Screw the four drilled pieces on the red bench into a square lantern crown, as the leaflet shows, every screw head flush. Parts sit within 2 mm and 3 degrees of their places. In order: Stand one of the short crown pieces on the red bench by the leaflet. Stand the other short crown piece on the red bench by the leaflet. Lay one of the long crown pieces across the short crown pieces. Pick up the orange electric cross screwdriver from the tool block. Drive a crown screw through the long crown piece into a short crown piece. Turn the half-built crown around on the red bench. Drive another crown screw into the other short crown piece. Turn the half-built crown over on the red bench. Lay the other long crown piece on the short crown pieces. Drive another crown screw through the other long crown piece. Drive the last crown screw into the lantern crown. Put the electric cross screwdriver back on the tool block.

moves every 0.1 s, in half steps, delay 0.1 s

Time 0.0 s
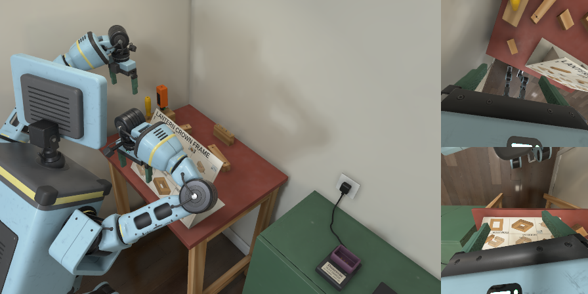C541 R442711454500600499417500556110e498682407 L414686552501600500583499444110e353668521

hold
E500491
E500467
E500434
E458442
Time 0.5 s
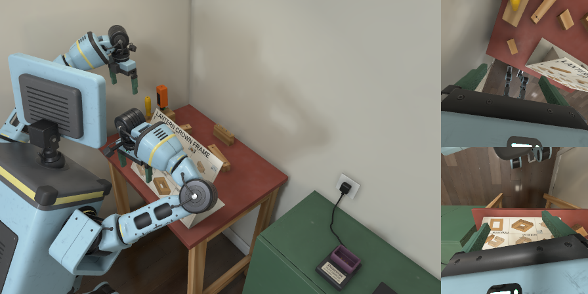C541 R442711454500600499417500556110e498682407 L414686552501600500583499444110e353668521

E413463
E379487
E380502
E420529
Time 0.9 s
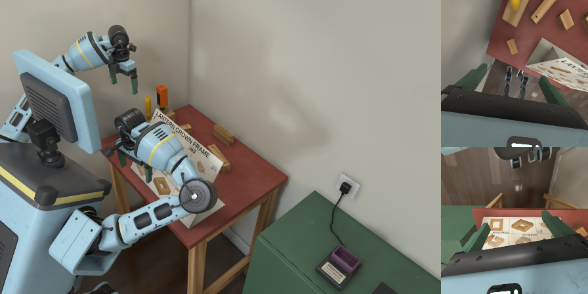C541 R442711454500600499417500556110e498682407 L414686552501600500583499444110e353668521

E459537
hold
hold
hold
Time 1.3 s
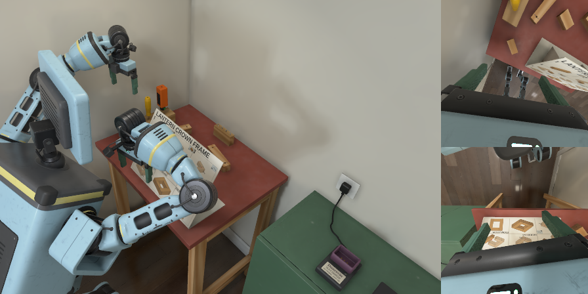C541 R442711454500600499417500556110e498682407 L414686552501600500583499444110e353668521

hold
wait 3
R500498500e500502507 L500496500
R500488500e506514522 L498488499e501488496
R498476499e506516535 L498474499e500474493
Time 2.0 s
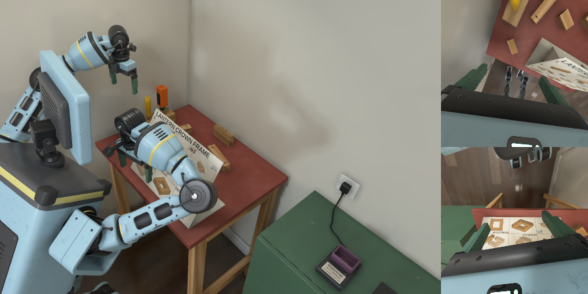C541 R442711454500600499417501556110e498682407 L413685552501600500583499444110e353667521

R498464499e504506538 L498462499e503462490
R500454500501500498500e501496536 L501452498501500498500e507456485
R501444498e495482526 L500444500e518456476
R500452500e494470511 L500450500e516460479
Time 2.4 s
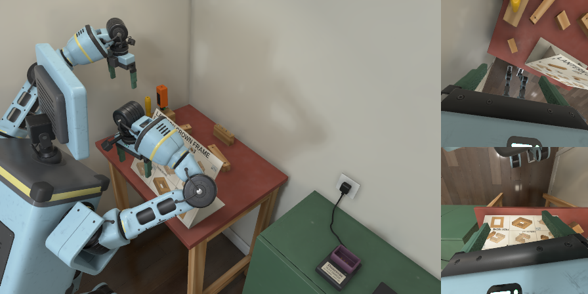C541 R442703454500600500417500556110e499683415 L413677551501600500583499444110e354660519

R498460499e496462499 L498456499e510462487
R498460499e496458495 L500460500e508460486
R500456500e496456492 L500456500e509458484
R500454500e496454492 L500452500e515456481
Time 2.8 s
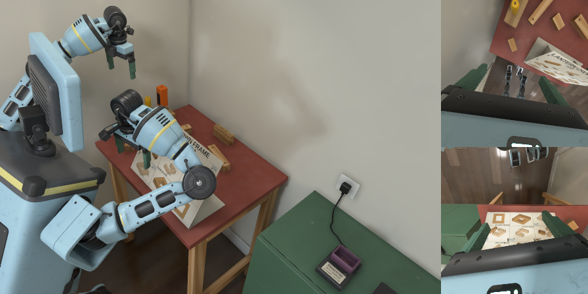C541 R441692453501600500417500556110e497673415 L413666551501600500583499444110e357649514

R500452500e494452491 L500450497e517456478
R500456500e494454491 L498454499e513458480
R500458500e494456491 L500458500e513462482
R500454500e494456491 L499456502e520464477
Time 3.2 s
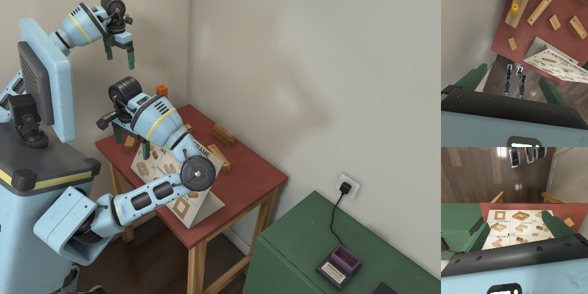C541 R441682453501600500417501556110e496663413 L413656551502600500583499444110e361640509

R500454500e493454490 L509456492497504498500e525466474
R500462500e494458488 L500450493501500498500e518464476
R502474501e495464484 L489446494507498500500e497450478
R503488502e497480490 L488456496506498499500e486460482
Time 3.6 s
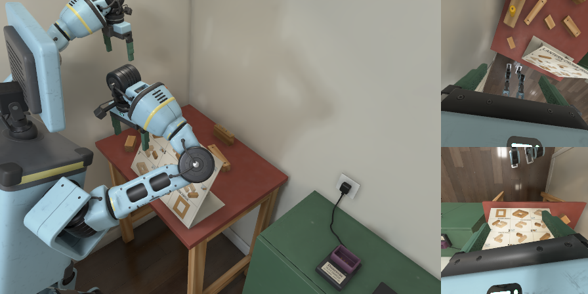C541 R442673453501600500417500556110e495654411 L413645550503600502582499443110e363631504

R500500503499500502500e500498497 Le493486492
hold
R502498501
hold
